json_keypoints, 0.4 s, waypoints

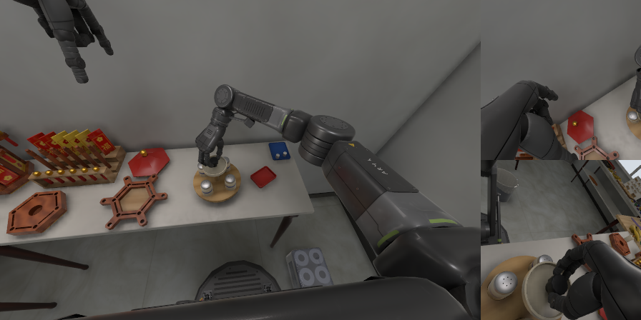R 474 49 169, -1 1 -100, -68 74 1, 24, tips 15 27 124, 24 66 125, 6 66 125, -10 43 56, -22 42 51. L 439 223 524, 0 0 -100, -100 0 0, 72, tips 15 12 123, 15 -105 124, 6 -43 74, -10 -40 66, -21 -39 60. Base. Head -6 50. Camera 74 -7 654, 63 -6 -78, -10 -99 0
{"right": {"points": [474.8, 47.2, 288.9, 488.9, 32.9, 168.6, 459.3, 65.1, 169.2], "thumb": [15.0, 27.4, 124.2], "index": [23.5, 66.2, 124.8], "middle": [5.7, 66.2, 125.2], "ring": [-10.0, 43.2, 55.6], "little": [-22.0, 42.0, 51.1]}, "left": {"points": [439.4, 223.6, 643.9, 393.7, 223.1, 523.9, 485.3, 223.2, 524.0], "thumb": [15.1, 12.3, 123.0], "index": [15.0, -105.4, 123.7], "middle": [5.9, -43.2, 74.2], "ring": [-10.0, -39.9, 66.0], "little": [-21.2, -38.9, 60.1]}, "base": [0.0, 0.0, 0.000], "head": [-0.100, 0.876]}

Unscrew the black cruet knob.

{"right": {"points": [474.5, 50.1, 288.7, 486.8, 32.7, 168.6, 461.5, 67.9, 168.7], "thumb": [15.0, 26.2, 124.2], "index": [23.7, 67.2, 124.8], "middle": [5.8, 67.2, 125.2], "ring": [-10.3, 42.7, 55.6], "little": [-21.2, 41.2, 50.7]}, "left": {"points": [439.7, 224.1, 643.8, 393.7, 223.6, 523.8, 485.5, 223.6, 523.8], "thumb": [15.0, 12.0, 123.1], "index": [14.9, -105.7, 124.2], "middle": [6.1, -43.1, 74.1], "ring": [-10.1, -40.1, 65.9], "little": [-20.6, -38.5, 60.4]}, "head": [-0.099, 0.874]}
